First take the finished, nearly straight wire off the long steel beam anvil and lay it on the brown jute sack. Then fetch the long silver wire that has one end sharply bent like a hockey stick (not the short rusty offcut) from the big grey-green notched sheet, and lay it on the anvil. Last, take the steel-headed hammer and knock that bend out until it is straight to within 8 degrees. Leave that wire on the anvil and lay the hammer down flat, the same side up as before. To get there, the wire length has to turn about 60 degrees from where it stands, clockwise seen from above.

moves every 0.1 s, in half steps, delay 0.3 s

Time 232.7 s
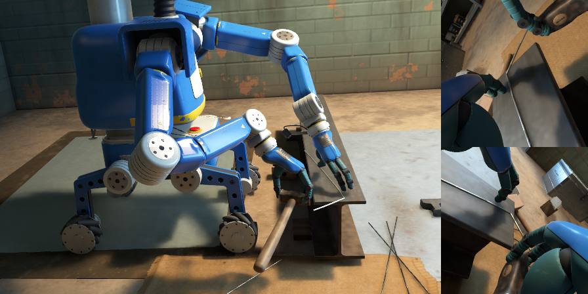C520 R539643543501600495588497452056t513512624i525577625m499589626e456592499 L573643567523597509475497597096t515536606i521376611m504369608e550559662

L493508463e486506458
L494506469
L494506481
hold
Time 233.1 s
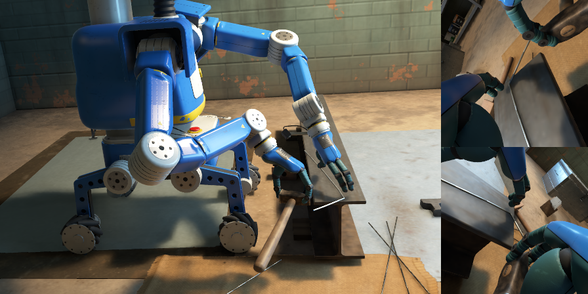C520 R539643543501600495588497452056t513512624i525577625m499589626e456592499 L571643561522597509475496597096t515536606i521371607m504369608e548559656

hold
hold
R493498507498504500500 L500506502498506498500
R488498512498506500500 L502512502498512498500
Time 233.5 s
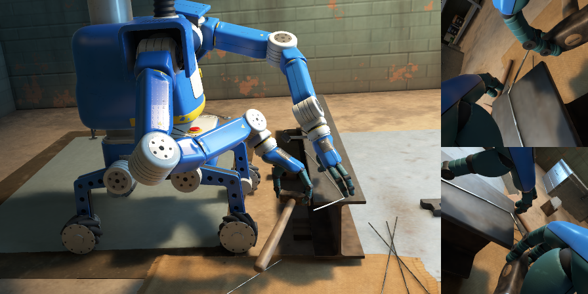C520 R539643543501600495588497452056t513512624i525577625m499589626e456592499 L571644557523597509475496597096t515536606i521370607m504369608e547560651

R485498517498506500500 L501514508500514500500
R485496517498506500500 L500510510500512500500
R483496516498508500500 L499506516
R485496515498508500500 L496502521498504500500
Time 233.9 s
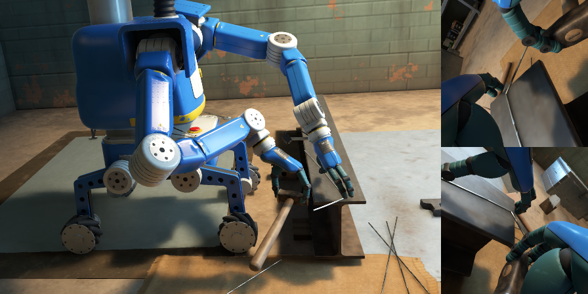C520 R537643545501600495587497450056t513512624i525577625m499589626e456593500 L571645557524597507480497598096t515536606i521370607m504369608e547561651

R490498510 L494502523500504500500
L494500522
L494500522500504500500
L494500523
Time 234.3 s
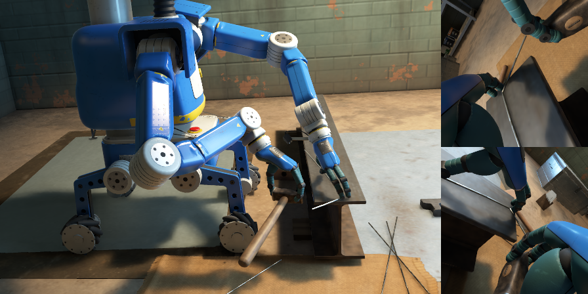C520 R534642548501600495584497446056t513512624i525577625m499589626e455596502 L571646560524597506485498599096t515536606i521370607m504369608e547561654

L494502523500504500500
L494502522
hold
L497500507i501501500
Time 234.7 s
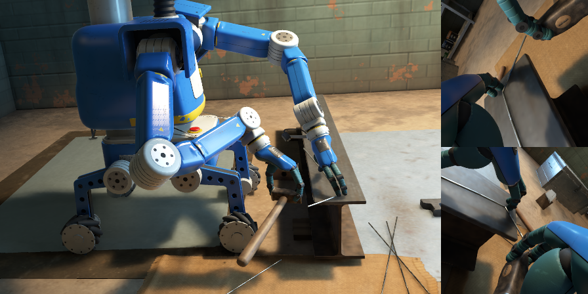C520 R534643548501600495584497446056t513512624i525577625m499589626e455597502 L570646564524597505487498599096t515536606i521370607m504369608e549560658

hold
hold
hold
hold
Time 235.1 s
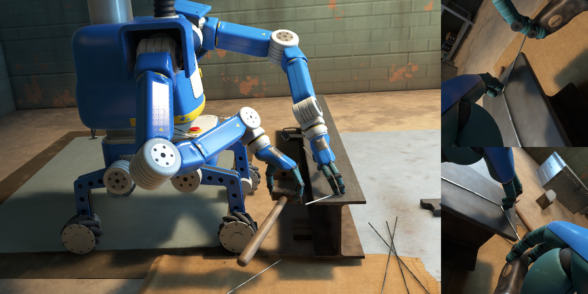C520 R534643548501600495584497446056t513512624i525577625m499589626e455597502 L569646566524597505488497599096t515536606i521370607m504369608e549560661

L498506502
L498510502502500500500
L499514504504500499500
L499514504504500501500i500500501
L499520506504500501500
L500524508i500502502
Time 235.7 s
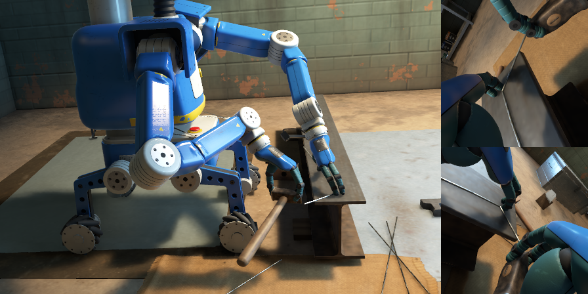C520 R534642548501600495584496446056t513512624i525577625m499589626e455597502 L569647566524597506488497599096t515536606i521370606m504369608e549560661

L498528509
L498532509i501504503m501502502
L498536509i501505504m501503503
L498540509i502506505m502503504
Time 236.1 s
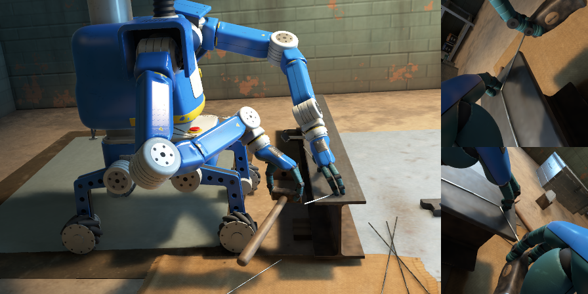C520 R534642548501600495584496446056t513512624i525577625m499589626e455597502 L569648566524597504489499599096t515537606i520367605m503368606e549561661

L498544509t501499501m502504504
Lt502499502i503507506
L498546511i503508506m503505504
R500500500 L498548511t503498503m503506505
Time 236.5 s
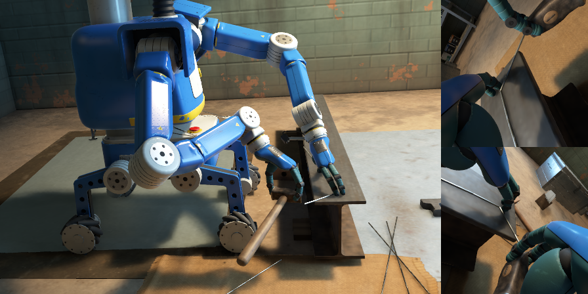C520 R534642548501600495584496446056t513512624i525577625m499589626e455596502 L569648566525597502489500599096t514537605i520367604m503367606e549563662

Li504509507
Li504510507m504507505
hold
Lt503497504i504511508m504507506
Lt504497504m504508506
Li504512508
Lt504496504
R502502500 Lt504496505i504513508m504509506
R507504497
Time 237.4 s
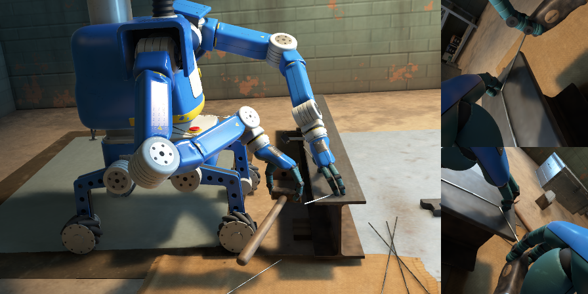C520 R534642548501600495584496446056t513512624i525577625m499589626e455597502 L570648566525597502488501599096t515538605i521368605m504368607e549563662

R515504491 Lt504495505i504514508
R519504484498498502500 Lm503509506
R520502476498496502500 Li503514509
R519502470498494500500 Lt503495505i503514509m503510506
R520500466500492500500 Li503515509
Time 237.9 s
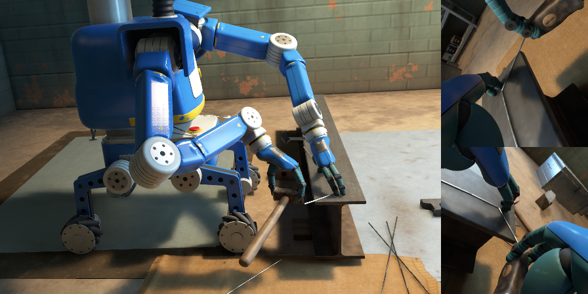C520 R536642547501600495584496446056t513512624i525577625m499589626e456597502 L570648566525597502488501599096t515538605i521368605m504368607e549563662

R522502463500490500500
R522502463498488502500 Lm503510507
R524502465496490501500 Li504516510
R521500470496494501500 Lm501510507
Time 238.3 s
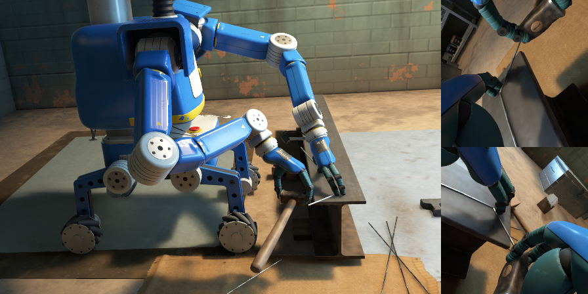C520 R539642542501600495587496450056t513512624i525577625m499589626e456593499 L570648566525597502488501599096t515538605i521369606m504369607e549563662

Lt501494505i507516510
R508502486498500500500 Lt500494505i508515509m501509506
R505502493 Li508516509m501509506
Re506494497 Li509516509m500509506
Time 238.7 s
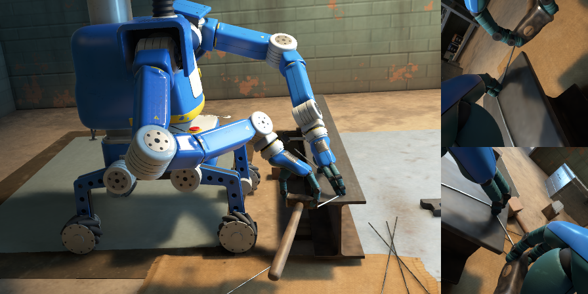C520 R543642537502600495590497456056t513511624i525577625m499588626e455588496 L570648565525597502487502599096t517538605i518370606m505370608e548564662

Lt499494505
Li510516509
hold
R500502500496504501500 Li511516510
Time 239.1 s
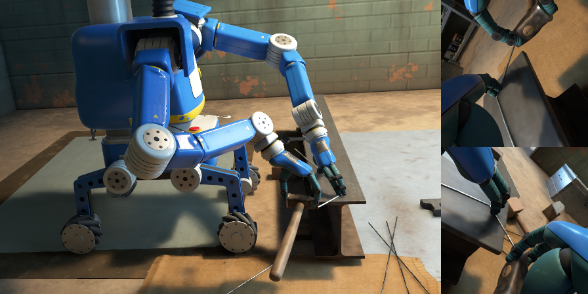C520 R543642537502600496590497457056t513511624i525577625m499588626e455587496 L570648565525597502487502599096t516538605i518370606m505370608e548564662

R494500509496508501500 Li511517510m500509506
R488502521498510500500 Lt499494506i512517510
R485502527498510500500
R482502532498508502500 Lt499494505i512517509m499510505
R482502532498508502500 Li512517509
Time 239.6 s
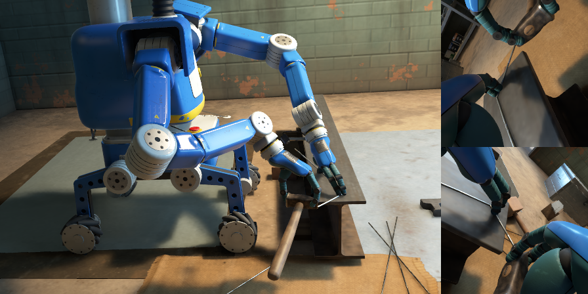C520 R542642537502600495589496455056t513512624i525577625m499589626e456588496 L570648565525597501486502599096t516537605i519370606m505369608e548564662

R481502530498508500500
R483502528500506500500 Lt498494505
R489502518 Lm499509504
R497502507498502502500 Li513517509
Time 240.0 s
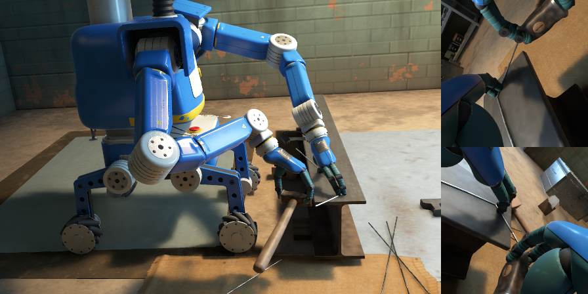C520 R539642543501600495587496450056t513512624i525577625m499589626e456593499 L570648565525597501486502599096t515537605i520370607m505369609e548564662

Li513517510m499509504
Li513518510
Lt499493506
hold
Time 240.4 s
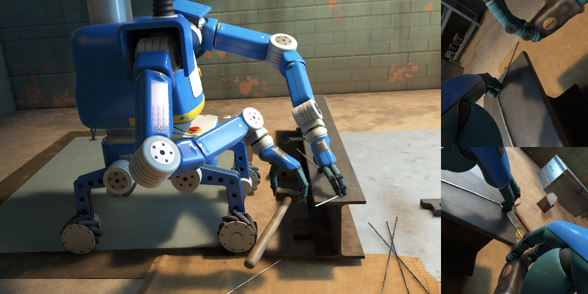C520 R537642547502600495585496448056t513512624i525577625m499589626e456596502 L570648565524597501486502599096t515537605i520370606m504370609e548564662

Lm500507503
R500504502
R500506502
Lm500506503
R502504500
Li512519511m500505503
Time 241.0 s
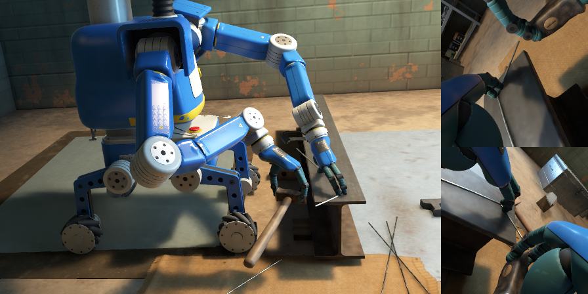C520 R537643547501600494585496447056t513512624i525577625m499589626e456596502 L570648565524597501486502599096t515537605i521370606m504371609e548564662

hold
R500502500 L491550516m501504503
L491538516t498493506i512520511
L492524514516506501500
L492508512m501504502
L494494509
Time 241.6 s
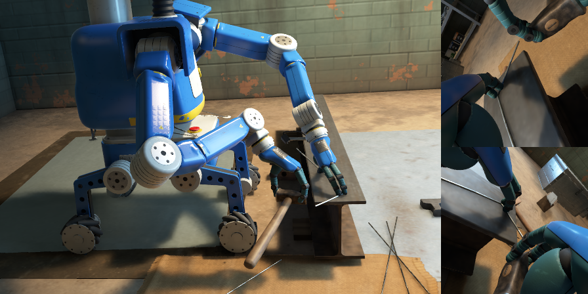C520 R537643547501600495585496447056t513512624i525577625m499589626e456596502 L570648565524597501485502599096t515537605i521369607m503371609e548564662

L496486509t500498502i507517508m500499499
L502484510t501503498i505513506m500496498
L506488511t502505496i502507503m500496498
L508492509i499501500m500497498
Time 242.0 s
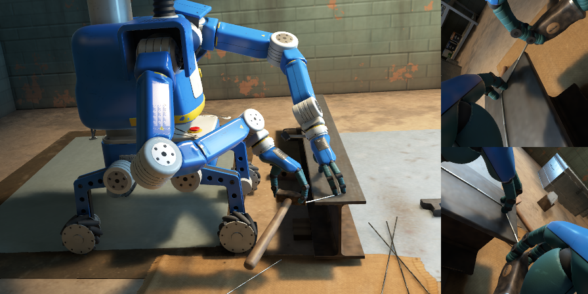C520 R537644547501600495585497447056t513512624i525577625m499589626e456596502 L570646566524597503487500599096t513531610i529375611m504375611e549561662

Lt501503497i497496498
L500498502i496493496
Li495490495
Li492490494
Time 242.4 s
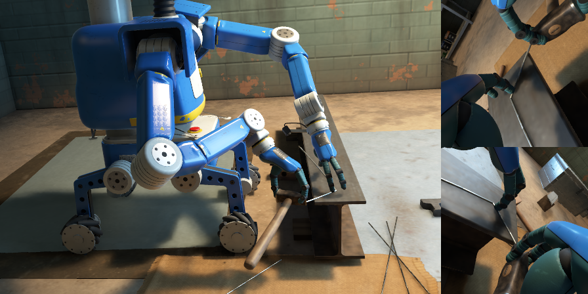C520 R537644546501600495585497447056t513512624i525577625m499589626e456596502 L571643567524597507488496599096t515535607i533385615m504371609e550557662

Li493492495
L498502502
L497502507500498502500
L496504511
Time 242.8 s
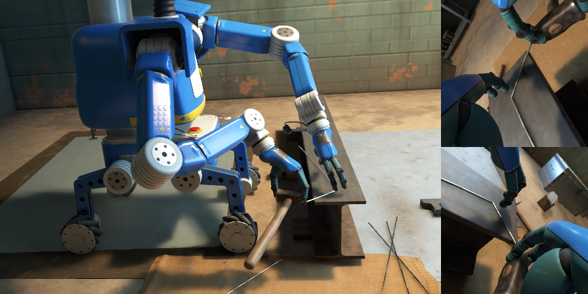C520 R537644546501600495585497447056t513512624i525577625m499589626e456596502 L571643568524597508488495599096t515536606i526375610m504370608e550557662

L496504513500498502500
L496504513500498502500
L498504513498496502500
L498504513
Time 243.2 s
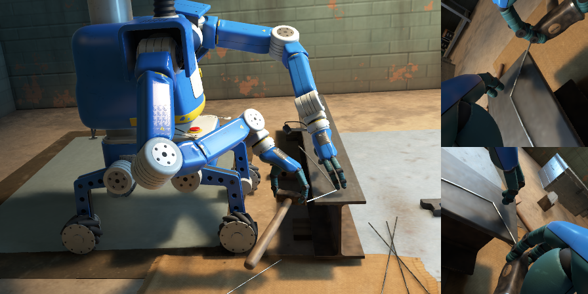C520 R537644546501600495585497447056t513512624i525577625m499589626e456596502 L571643568523597508487494599096t515536606i522371607m504370608e550557662

L497504515500496502500
L494502513
L494502513500498502500
L498502511
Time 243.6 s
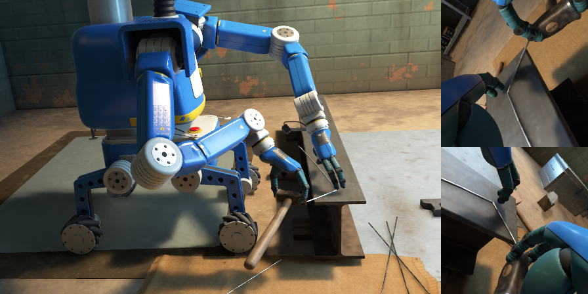C520 R537644546501600495585497447056t513512624i525577625m499589626e456596502 L570644571521597508486495599096t515536606i522371607m504370608e550557665

L499502506
L498502502500498500500
hold
hold
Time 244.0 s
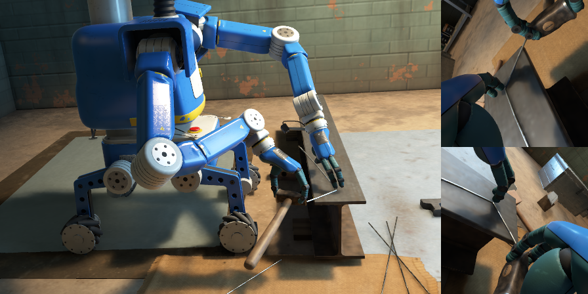C520 R537644546501600495585497447056t513512624i525577625m499589626e456596502 L569644573520598509484494599096t515536606i522371607m504370608e551557667

L500504500
L500506500
L498508500
L498508500
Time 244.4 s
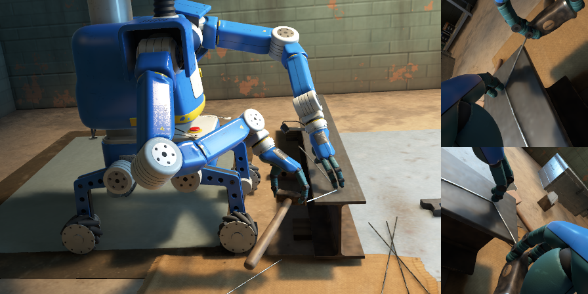C520 R537644546501600495585497447056t513512624i525577625m499589626e456596502 L569644573520598509483494598096t515536606i522371607m504370608e551558667

L498508502
L500508502
L500506498500500500500i500500501
L501506494500500500500
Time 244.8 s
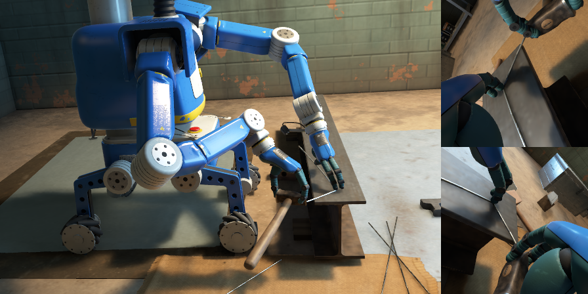C520 R537644546501600495585497447056t513512624i525577625m499589626e456596502 L569645573520598509483494598096t515536606i521370607m504370608e550559667

L499506492
L498506490500500500500i500502501e498500480
L497506486
L499504486i501503502
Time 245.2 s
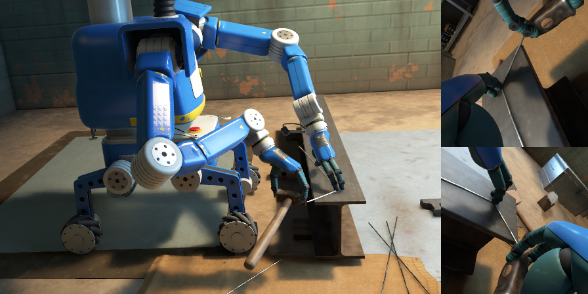C520 R537644546501600495585497447056t513512624i525577625m499589626e456596502 L570646572520598508484495599096t515536606i521369606m504370608e550560666

hold
Li502502502
hold
hold
